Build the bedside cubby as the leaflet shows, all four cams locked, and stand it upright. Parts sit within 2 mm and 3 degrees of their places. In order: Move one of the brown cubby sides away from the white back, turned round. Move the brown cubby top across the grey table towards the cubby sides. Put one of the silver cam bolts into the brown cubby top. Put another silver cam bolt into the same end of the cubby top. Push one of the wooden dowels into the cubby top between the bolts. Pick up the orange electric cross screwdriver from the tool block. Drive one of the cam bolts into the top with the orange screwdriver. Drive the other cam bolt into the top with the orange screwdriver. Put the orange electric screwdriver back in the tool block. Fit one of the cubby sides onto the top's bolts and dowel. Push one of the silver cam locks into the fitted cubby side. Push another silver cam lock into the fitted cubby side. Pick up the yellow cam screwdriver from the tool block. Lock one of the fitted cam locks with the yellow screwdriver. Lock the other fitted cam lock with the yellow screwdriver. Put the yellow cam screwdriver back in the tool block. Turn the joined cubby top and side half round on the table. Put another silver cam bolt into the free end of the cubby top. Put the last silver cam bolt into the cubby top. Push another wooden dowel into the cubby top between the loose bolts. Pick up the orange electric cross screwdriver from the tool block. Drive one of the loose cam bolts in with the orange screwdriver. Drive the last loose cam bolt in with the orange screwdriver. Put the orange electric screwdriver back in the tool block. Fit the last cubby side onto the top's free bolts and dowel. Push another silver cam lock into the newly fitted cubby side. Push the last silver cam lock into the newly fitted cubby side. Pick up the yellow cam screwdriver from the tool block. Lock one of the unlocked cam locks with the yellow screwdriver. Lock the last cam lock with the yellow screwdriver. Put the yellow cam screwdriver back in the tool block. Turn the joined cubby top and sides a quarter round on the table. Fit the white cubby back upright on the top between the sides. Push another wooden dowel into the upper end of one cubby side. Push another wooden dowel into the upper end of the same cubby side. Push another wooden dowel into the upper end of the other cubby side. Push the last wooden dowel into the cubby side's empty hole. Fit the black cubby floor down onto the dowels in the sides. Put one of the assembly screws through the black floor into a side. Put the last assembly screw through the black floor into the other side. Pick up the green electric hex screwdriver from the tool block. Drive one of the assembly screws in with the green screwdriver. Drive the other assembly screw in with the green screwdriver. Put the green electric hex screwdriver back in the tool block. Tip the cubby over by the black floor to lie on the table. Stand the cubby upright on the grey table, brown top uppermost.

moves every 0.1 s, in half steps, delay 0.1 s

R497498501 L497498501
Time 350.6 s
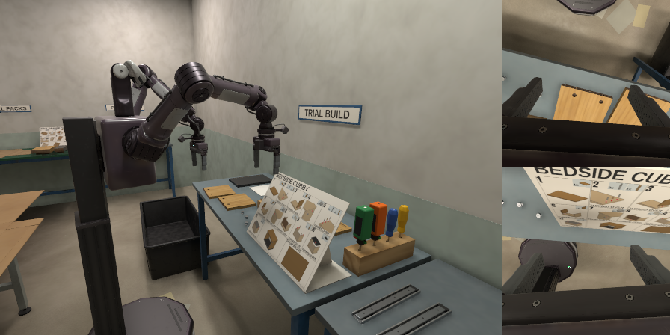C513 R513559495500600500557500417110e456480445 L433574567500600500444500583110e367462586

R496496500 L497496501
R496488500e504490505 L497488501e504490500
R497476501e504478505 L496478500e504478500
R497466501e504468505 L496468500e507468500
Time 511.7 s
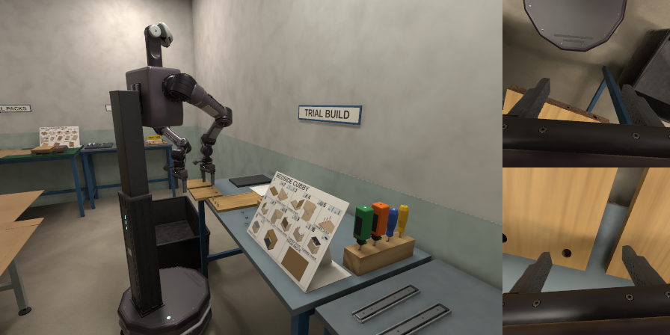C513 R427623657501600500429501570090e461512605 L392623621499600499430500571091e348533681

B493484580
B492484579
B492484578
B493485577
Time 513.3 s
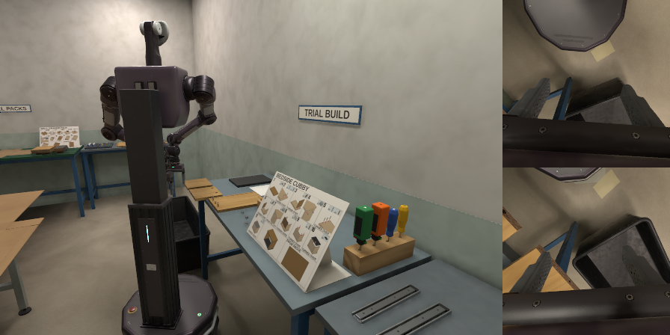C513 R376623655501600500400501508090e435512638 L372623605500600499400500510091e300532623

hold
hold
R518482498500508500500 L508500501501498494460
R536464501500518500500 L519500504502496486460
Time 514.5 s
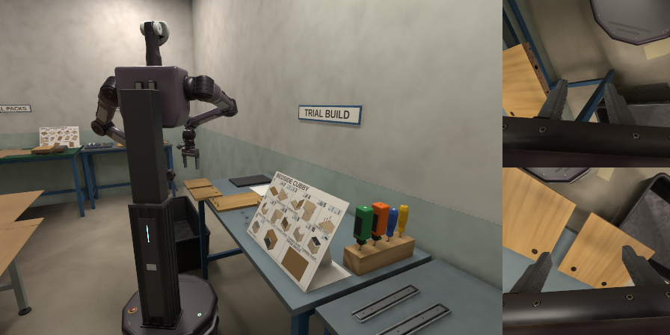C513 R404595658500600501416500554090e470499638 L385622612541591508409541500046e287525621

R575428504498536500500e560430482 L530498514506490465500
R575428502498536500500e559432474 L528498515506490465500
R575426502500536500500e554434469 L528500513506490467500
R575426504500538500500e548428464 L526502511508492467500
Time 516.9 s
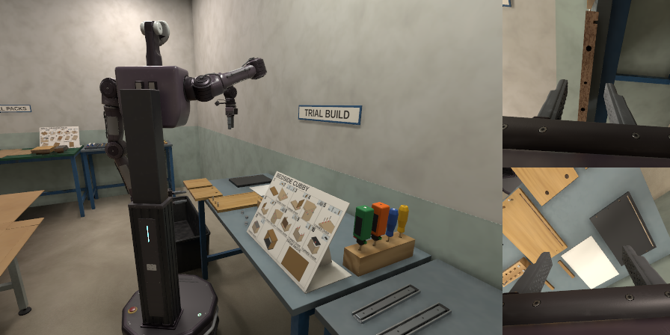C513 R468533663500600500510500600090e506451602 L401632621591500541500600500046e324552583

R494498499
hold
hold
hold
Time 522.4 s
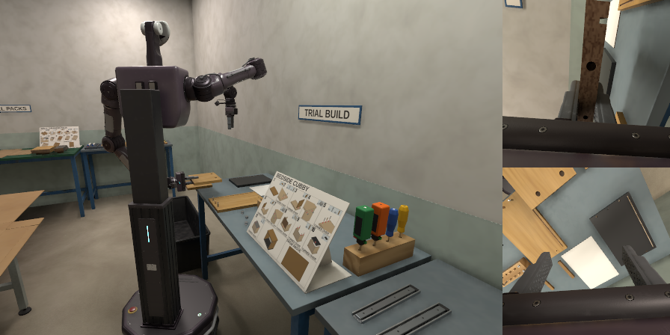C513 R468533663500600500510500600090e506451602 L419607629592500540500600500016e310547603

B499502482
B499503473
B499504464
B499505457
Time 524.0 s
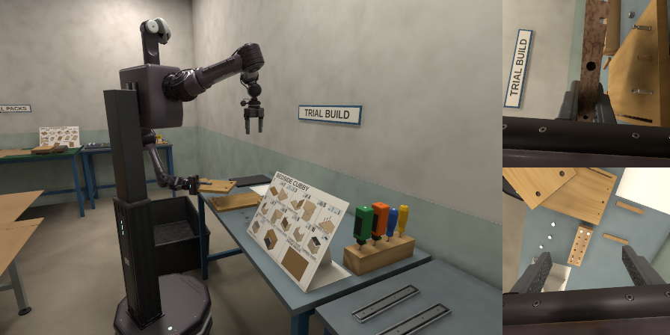C513 R504533590500600500570500572090e496451518 L444607594597500474500600500016e343547641

B498507431
B498507436
B498506442
B499506449
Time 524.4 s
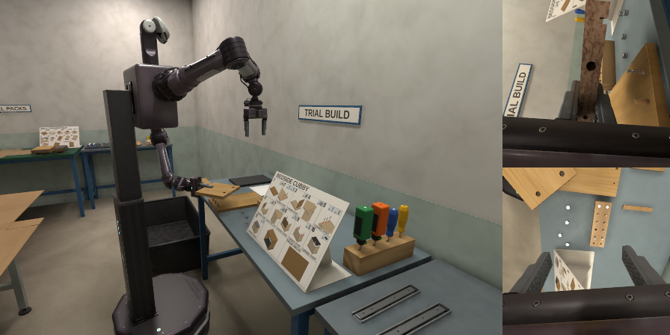C513 R504533563500600500583500555090e481451495 L447607580589500454500600500016e358547648

B499505457
B499504464
B499502473
B499501482
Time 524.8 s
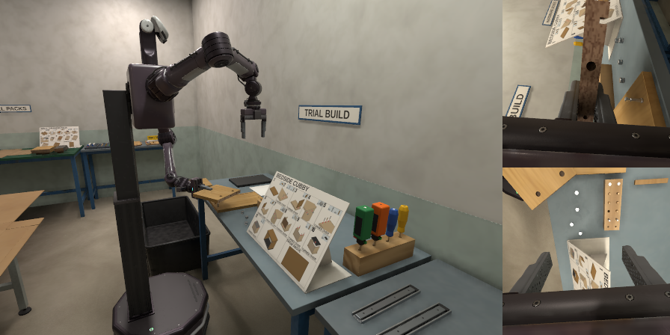C513 R501533547500600500590500543090e469451482 L447607571582500442500600500016e368547651

B500501491
hold
hold
hold
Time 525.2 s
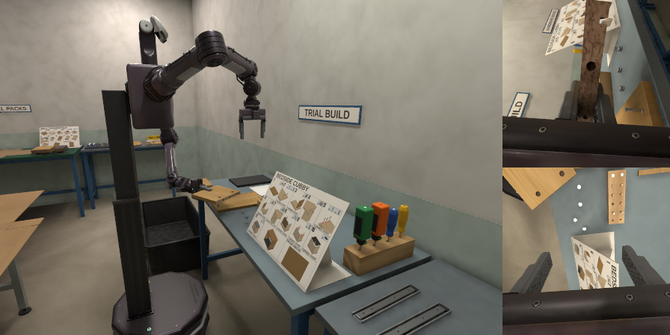C513 R500533542500600500592500540090e465451479 L447607568579500439500600500016e371547651

hold
hold
hold
L497494501505504498500
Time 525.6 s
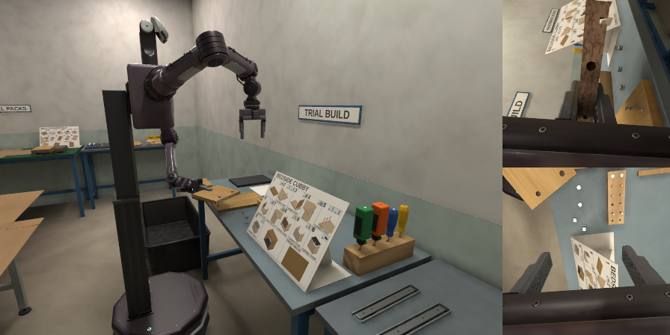C513 R501533543500600500592500540090e465451479 L447607568580500439500600500016e371547651

L499492504512510496500
L500490504517518496500
L499488504521522495500
L497486503526524495500
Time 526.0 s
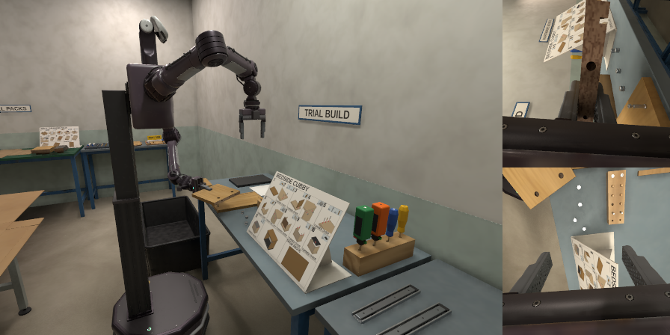C513 R500533542500600500592500540090e465451479 L447606569575504434502600509016e375543657

L496486505526524495500
L498486506526522495500
L498486506526522495500
L498486506526524495500e545452533
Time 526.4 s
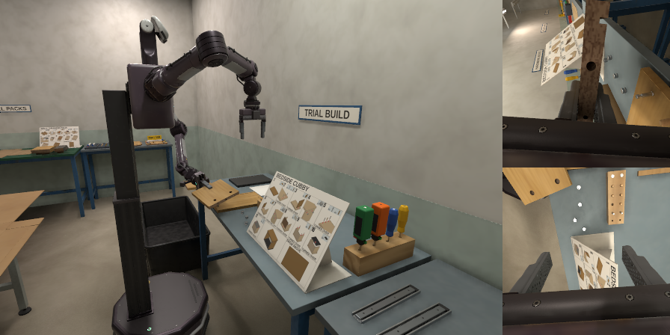C513 R501533543500600500592500540090e465451479 L447604569562518424507596528016e383534668

L497488507526524495500
L498486506523522496500
L498486506523522496500e521462523
L497486507526522495500e520462519
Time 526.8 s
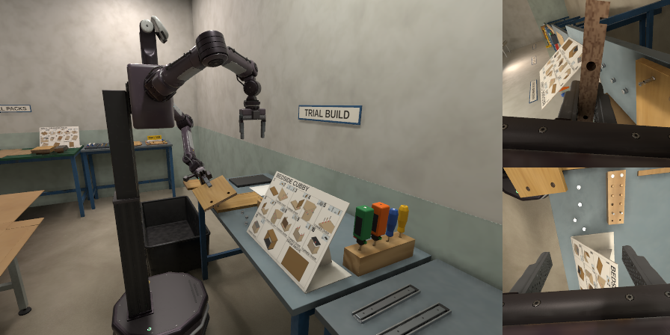C513 R501534543500600500592500540090e465451479 L447602571547535419517587547016e393522676

L497486507526524495500e531458514
L497488507524524494500
L499488508523522496500
L498486510525522497500e531462504
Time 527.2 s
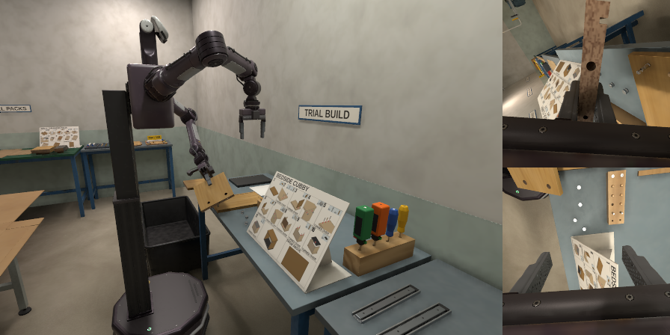C513 R500533543500600500592500540090e465451479 L446600572535548420528576558016e398514678

L498486510526524495500e525466503
L498486510526524495500e527468498
L498486510526522495500e535462492
L498486510525522497500
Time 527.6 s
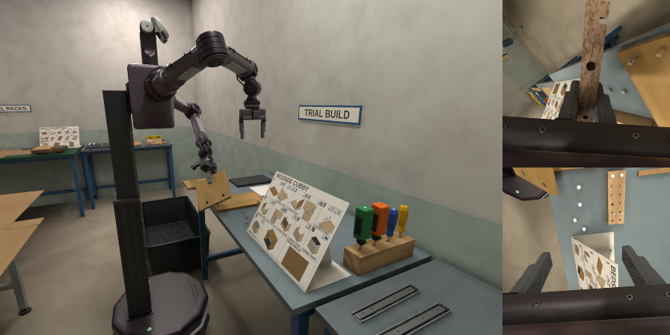C513 R501533543500600500592500540090e465451479 L447598574522564426541562566016e404506679

L497488512525522497500
L498486510526524495500
L497486512525524497500
L501486513525522497500
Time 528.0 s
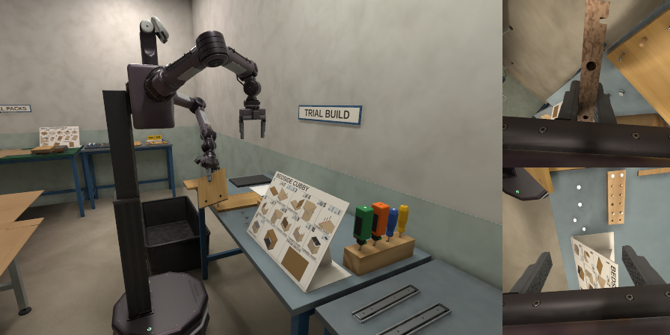C513 R501533542500600500592500540090e465451479 L447595577511578438555547569016e413497676

L499486513526522495500
L499486513526524495500
L499484513525524497500
L501484513525522497500e537456456
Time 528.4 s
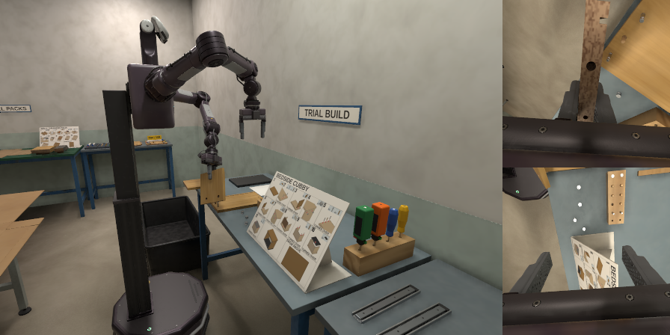C513 R501533542500600500592500540090e465451479 L447593579504589454568531566016e422488669

L500484515526522495500
L500484515526522495500
L500484515525522497500
L501484513525524497500
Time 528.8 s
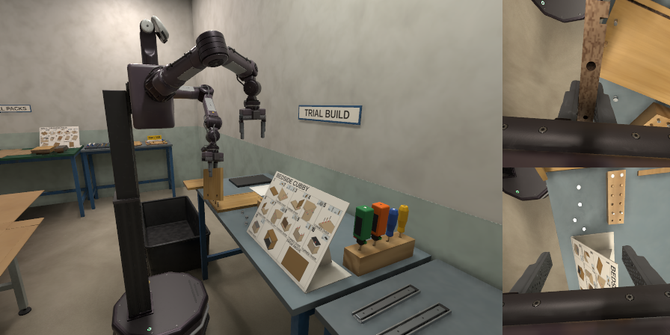C513 R501533542500600500592500540090e465451479 L448590582500596473580516558016e429479659

L503484514526524495500
L501486513525522497500
L501490513525520497500
L501502509516512498500
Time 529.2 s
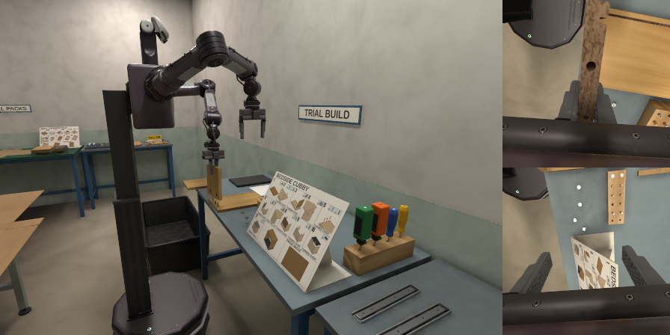C513 R501533542500600500592500540090e465451479 L449587586499600495590503543016e435472645

L497514503
L497512503
L497502503
L497496501500502500500
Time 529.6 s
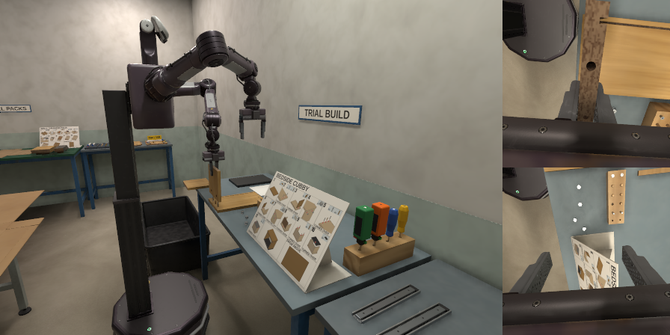C513 R501533542500600500592500540090e465451479 L449589586500600500592500540016e435473643

hold
hold
hold
hold
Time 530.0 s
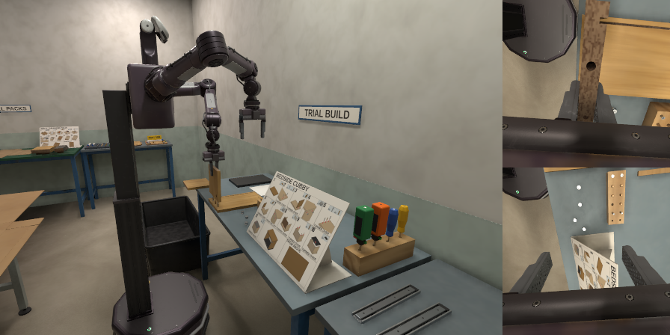C513 R501533542500600500592500540090e465451479 L449589586499600500592501539016e436473643

L497504503500498500500
L497510503
L496510500
L496508499
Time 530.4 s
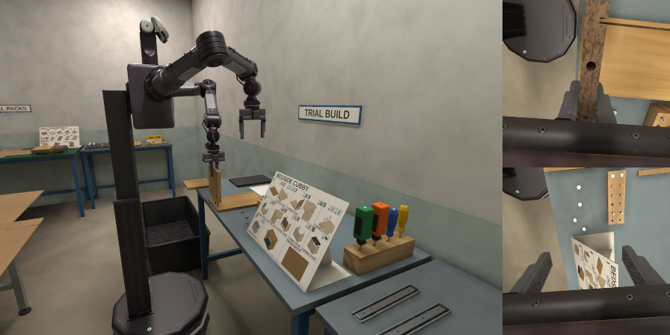C513 R501533543500600500592500540090e465451479 L449591587499600500592501540016e436474643

L496510499
L497510501
L497510503e499518504
L497510501e498528506
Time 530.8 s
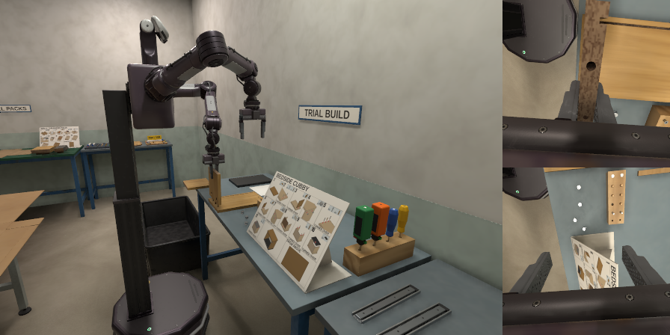C513 R501533542500600500592500540090e465451479 L449594586499600500592500540016e436476642

L497510501
L497510503
L496508500
hold
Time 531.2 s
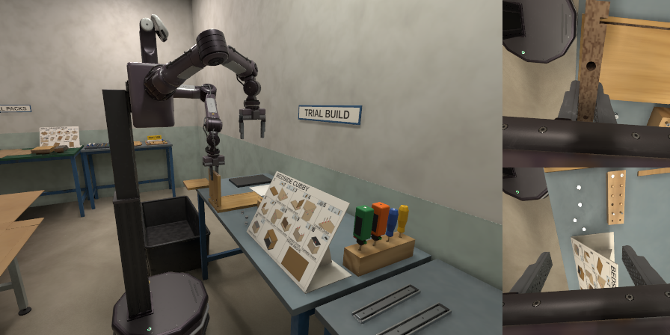C513 R500533543500600500592500540090e466450479 L449596586500600500592500540016e435480643

L497504501
hold
hold
L497510503
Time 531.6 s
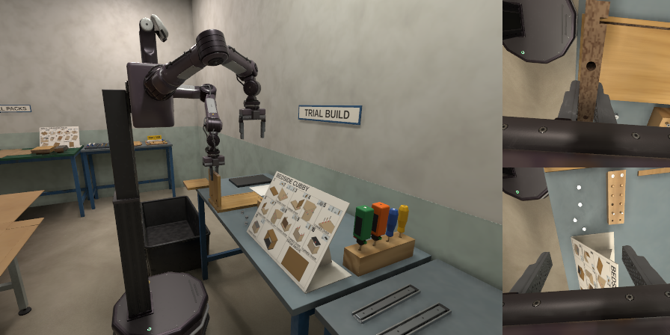C513 R500533542500600500592500540090e466450479 L449596586499600500592500540016e436480643

L496516500
L497518501
L497520501e497526501
L497524503e494532509
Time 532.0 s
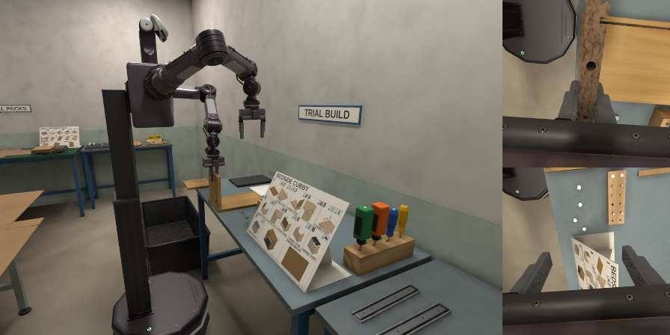C513 R500533542500600500592500540090e466450479 L449597586500600500592500540016e436481642

L497526503e495536502
L497528501e497530497
L497532503e498526493
L497534503e499524491
